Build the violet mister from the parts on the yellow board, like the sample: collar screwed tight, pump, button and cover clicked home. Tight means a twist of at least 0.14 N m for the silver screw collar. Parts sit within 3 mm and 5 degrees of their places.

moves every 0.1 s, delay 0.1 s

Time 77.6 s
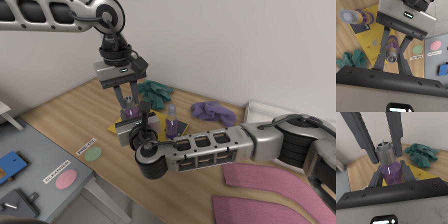C543 R468572331458515589590500543043e562552286 L471562325500600500416500446030e404502298 E515542

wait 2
L500500500500523500500e500500500
L500500500500546500500
L500500500500554500500
L500500500500554500500
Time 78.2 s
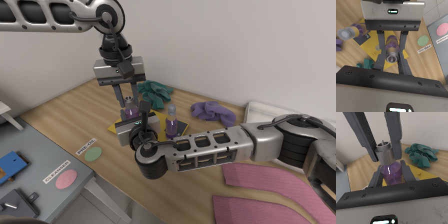C543 R468572331458515589590500543043e562552286 L471562325501600500400501497030e404504299 E515542

L500500500500554500500e500504502
L500500500501555501500
L500500500501555501500
L499501500500555500500
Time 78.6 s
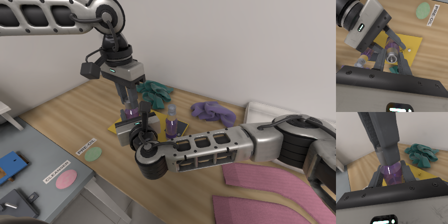C543 R468572331458514589590500543043e562552286 L471562325500600500423500564030e403506300 E515542

L499500500500555500500e499504501
L500500500501554501500
L500500500501554501500
L500500500501555500500
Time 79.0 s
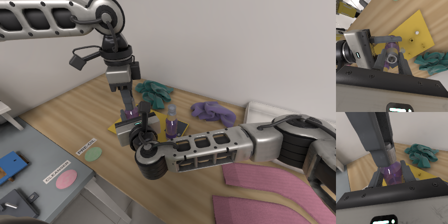C543 R468572331458514589590500543043e562552286 L471562325500600500504500600030e403509301 E515542

L499500500500555500500e500504501
L500500500501555500500
L500500500501555500500
L500500500501555500500e500503501
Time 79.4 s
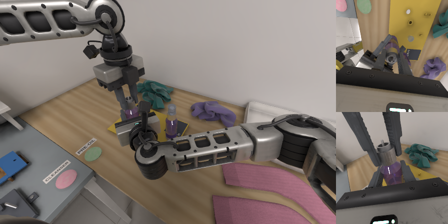C543 R468572331458515589590499543043e562552286 L471562325500600500576500565030e403512301 E515542

L500500500500555500500
L500500500500554500500
L500500500501554500500
L500500500501551500500e501502501
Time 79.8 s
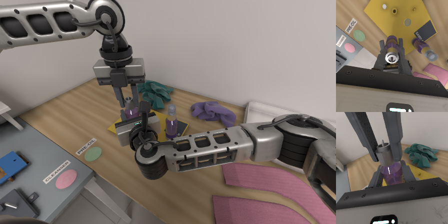C543 R468572331458515589590500543043e562552286 L471562325501600500599499490030e403514302 E515542

L500500500500533501500
hold
hold
hold
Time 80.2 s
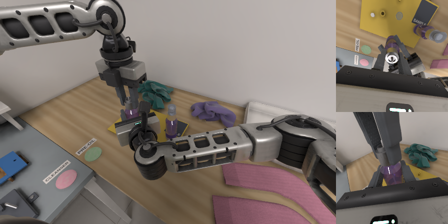C543 R468572331459515590591500542043e562552286 L471562325500600500593500463030e403514302 E515542

L500500500501501500511
hold
L500500500500501500500
hold
L500493500
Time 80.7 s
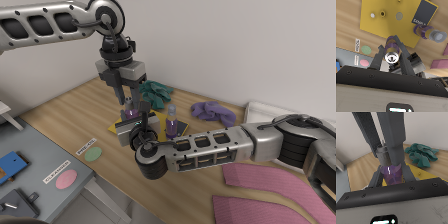C543 R468572331458515589590500543043e562552286 L471562325500600500592500462041e403514302 E515542

L500481500
L498477502500493500500
L495482507500481500500
L493493510500471500500
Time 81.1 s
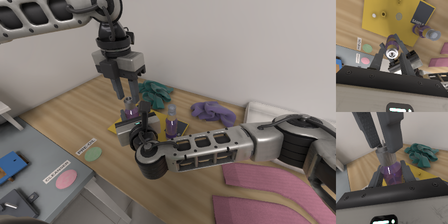C543 R468572331458515589590500543043e562552286 L470555326500600500595500469041e403511302 E515542

L493502512500466500500e499497498
L492509513500464500500
L491513514500463500500
L490518515500463500487
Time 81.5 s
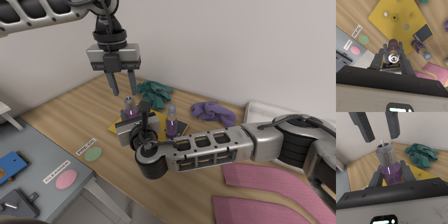C543 R468572331458515589590500543043e562552286 L468556331500600500599500513041e402511301 E515542

L489521517500464500500
L489522517500464500500
L489524517500463500500e498505500
L489526516501463500500e498505500
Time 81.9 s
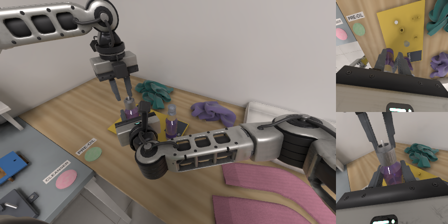C543 R468572331458515589590500543043e562552286 L462566339500600499573500568028e401515301 E515542

L490528516501464500500e499507501
L490529515500464500500
L491529514500463500500
L492529513500463500500
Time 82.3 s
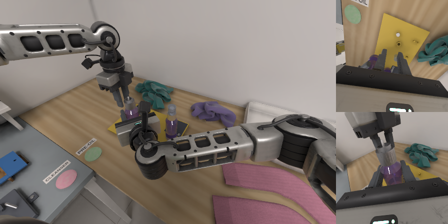C543 R468572331458515589590500543043e562552286 L458578345500600500526500597028e401518302 E515542

L492529512500463500500
L493529510501470500500
L495528507501481500500
L498521504500490500500
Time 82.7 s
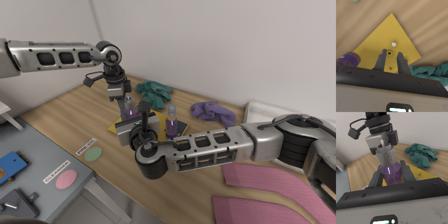C543 R468572331458515589590500543043e562552286 L455589350500600500481500598028e402522303 E515542

L500510502500496500500
L500502500
hold
hold
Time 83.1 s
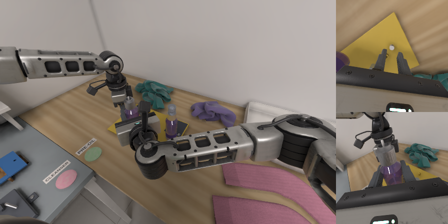C543 R468572331458515589590500543043e562552286 L454595351500600500472500596028e402524304 E515542

hold
L500510500
L500520500
L500524501e505505504
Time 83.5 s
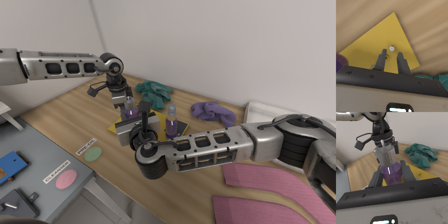C543 R468572331458515589590500543043e562552286 L454598351500600500472500596028e402525304 E515542

L500521501
L501515500
L500510499
L500505500
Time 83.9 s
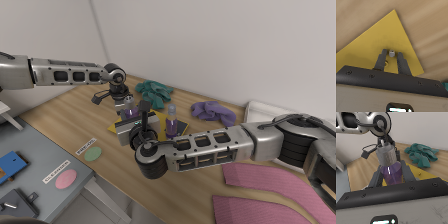C543 R468571331458515589590500543043e562552286 L455605351500600500472500596028e404527305 E515542

hold
hold
L500500500500500500496
hold
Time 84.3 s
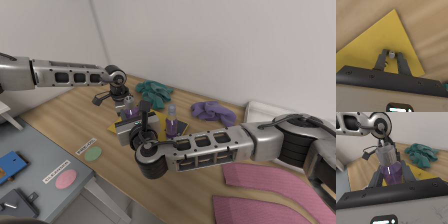C543 R468571331458515589590500543043e562552286 L455606351500600500472500596024e404527305 E515542

L500500500500500500496
hold
L500499500500500500496
hold
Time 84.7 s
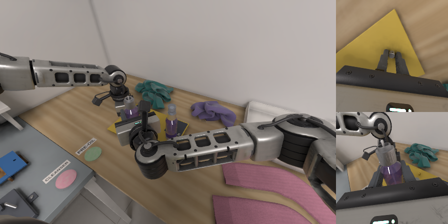C543 R468572331458515589590500543043e562552286 L455606351500600500472500596016e404527305 E515542

L500500500500500500496
hold
L500498500
L500488499
L500475499500500500496
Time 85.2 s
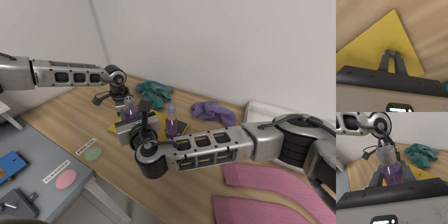C543 R468572331458515589590500543043e562552286 L454605351500600500472500596014e404527305 E515542

L501462498500499500500
L503453497500498500500
L504448495500497500500
L504446493500495500500
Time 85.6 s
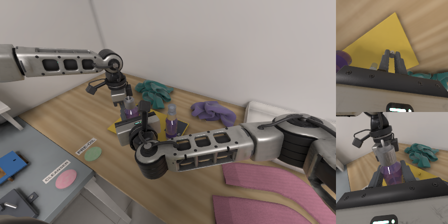C543 R468572331458515589590500543043e562552286 L455588350500600501470500595014e401520303 E515542

L505446491499494500500e500478495
L507447489499493500500
L510448486500492501500
L511450482500490501500
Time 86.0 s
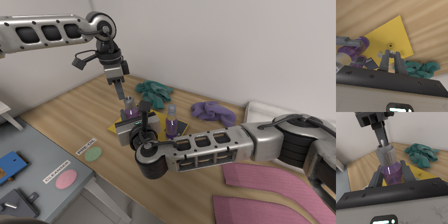C543 R468572331458515589590500543043e562552286 L458564346500600500461500592014e401512300 E515542

L514454477499488500500
L517461473499487500500
L520475470500485500500e506481496
L521489469500483500500
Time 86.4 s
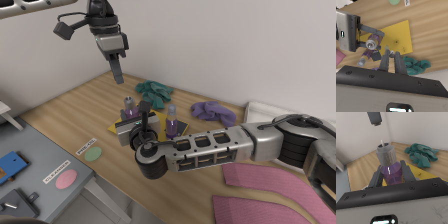C543 R468572331458515589590500543043e562552286 L464546335500600500445499583014e404504299 E515542

L516505475499485500500
L511516483499489499500
L506520491500494499500
L502518497500498500500
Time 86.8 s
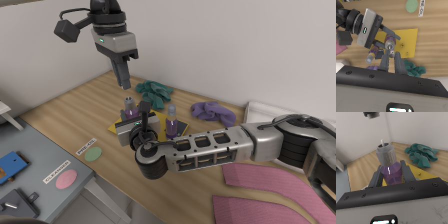C543 R468572331458515589590500543043e562552286 L470548326500600500430500572014e404503299 E515542

L500511500
hold
hold
hold
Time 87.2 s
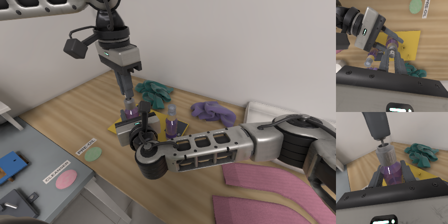C543 R468572331458515589590500543043e562552286 L471553325500600500429500570014e404504299 E515542

hold
L500501501
hold
L500502500
L500503500
L500504500
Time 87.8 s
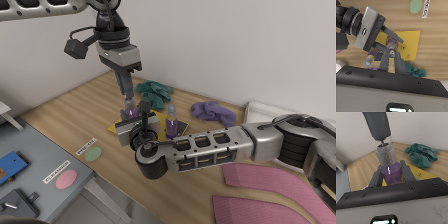C543 R468572331458515589590500543043e562552286 L471553325500600500429500570014e404504299 E515542

L500505500
L500505500
L500505500
L500506500
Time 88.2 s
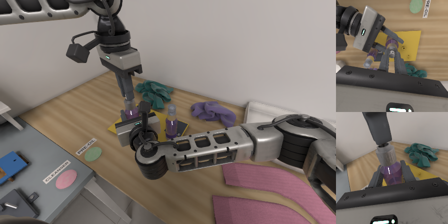C543 R468572331458516589590500543043e562552286 L471555325500600500429500571014e404505300 E515542

hold
hold
L500501500
L500499500
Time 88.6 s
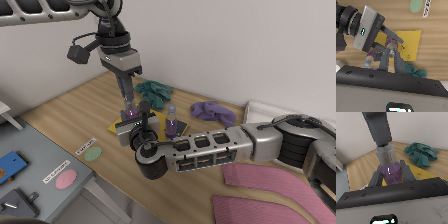C543 R468573331458516589590500543043e562552286 L471555325500600500429500570014e404505300 E515542

L500496500
L500495499
R500501500500501500500 L500496500
L500497500
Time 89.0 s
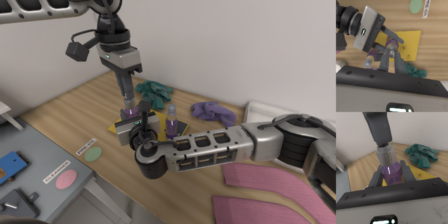C543 R468571331458515589590500543043e562552286 L471554325500600500429500570014e404505300 E515542

hold
hold
L500499500500500500512
hold
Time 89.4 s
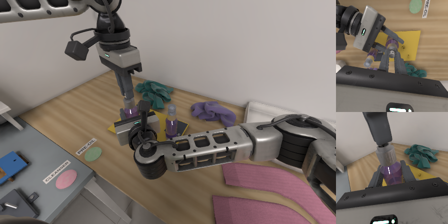C543 R468571331458514590591500542043e562552286 L471554325500600500429500571014e404505300 E515542

L500499500
hold
L501494501
L501484502499499500500
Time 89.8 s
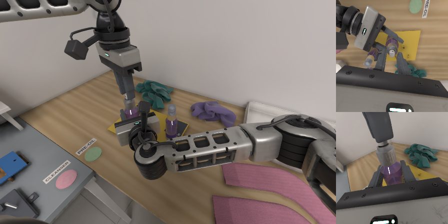C543 R468572331458515590591500542043e562552286 L471553325500600500429500571026e404505299 E515542

L505481510497492501500
L512484524492482503500
L516499533489477504516
L516521533490479504500e536502520
